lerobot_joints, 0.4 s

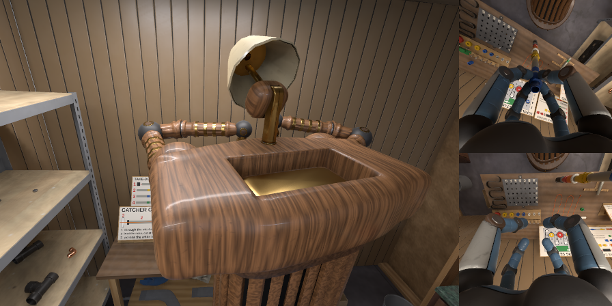R joints 71 99 -74 135 107 -95 36, 469 -289 583, 0 0 -100, 87 50 0, 50, tips 0 -35 179, 35 0 179, 0 35 179, -34 0 179. L joints 14 98 -80 125 102 -94 81, 410 -91 565, 0 0 -100, -86 51 0, 21, tips 0 20 178, 21 0 177, 0 -21 178, -20 0 178. Torso joints 617. Base. Camera -453 298 1127, 86 -33 -39, -33 -94 5
{"right_j1.pos": 71.3, "right_j2.pos": 98.6, "right_j3.pos": -74.4, "right_j4.pos": 135.4, "right_j5.pos": 107.1, "right_j6.pos": -94.5, "right_j7.pos": 36.2, "right_grip.pos": 26, "right_thumb_x.pos": 0.0, "right_thumb_y.pos": -35.0, "right_thumb_z.pos": 178.7, "right_index_x.pos": 34.6, "right_index_y.pos": 0.1, "right_index_z.pos": 179.2, "right_middle_x.pos": 0.4, "right_middle_y.pos": 34.9, "right_middle_z.pos": 178.7, "right_ring_x.pos": -34.5, "right_ring_y.pos": 0.0, "right_ring_z.pos": 178.8, "left_j1.pos": 14.1, "left_j2.pos": 98.3, "left_j3.pos": -80.0, "left_j4.pos": 124.7, "left_j5.pos": 102.3, "left_j6.pos": -93.7, "left_j7.pos": 81.1, "left_grip.pos": 11, "left_thumb_x.pos": 0.0, "left_thumb_y.pos": 20.1, "left_thumb_z.pos": 177.6, "left_index_x.pos": 20.8, "left_index_y.pos": 0.3, "left_index_z.pos": 177.5, "left_middle_x.pos": -0.1, "left_middle_y.pos": -20.5, "left_middle_z.pos": 177.8, "left_ring_x.pos": -20.0, "left_ring_y.pos": -0.2, "left_ring_z.pos": 177.8, "t1.pos": 616.7, "forward.pos": 0.0, "left.pos": 0.0, "turn_left.pos": 0.0}

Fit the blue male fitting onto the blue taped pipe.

{"right_j1.pos": 71.3, "right_j2.pos": 98.6, "right_j3.pos": -74.4, "right_j4.pos": 135.4, "right_j5.pos": 107.1, "right_j6.pos": -94.5, "right_j7.pos": 36.2, "right_grip.pos": 26, "right_thumb_x.pos": 0.0, "right_thumb_y.pos": -34.8, "right_thumb_z.pos": 178.6, "right_index_x.pos": 35.1, "right_index_y.pos": -0.7, "right_index_z.pos": 179.2, "right_middle_x.pos": 0.7, "right_middle_y.pos": 35.3, "right_middle_z.pos": 178.8, "right_ring_x.pos": -33.9, "right_ring_y.pos": 0.7, "right_ring_z.pos": 179.2, "left_j1.pos": 14.0, "left_j2.pos": 97.5, "left_j3.pos": -81.0, "left_j4.pos": 125.0, "left_j5.pos": 101.1, "left_j6.pos": -93.2, "left_j7.pos": 81.2, "left_grip.pos": 3, "left_thumb_x.pos": 1.0, "left_thumb_y.pos": -5.3, "left_thumb_z.pos": 161.0, "left_index_x.pos": -14.8, "left_index_y.pos": 0.3, "left_index_z.pos": 152.8, "left_middle_x.pos": -0.1, "left_middle_y.pos": 15.2, "left_middle_z.pos": 152.1, "left_ring_x.pos": 15.6, "left_ring_y.pos": 0.0, "left_ring_z.pos": 152.2, "t1.pos": 616.7, "forward.pos": 0.0, "left.pos": -0.2, "turn_left.pos": 0.0}
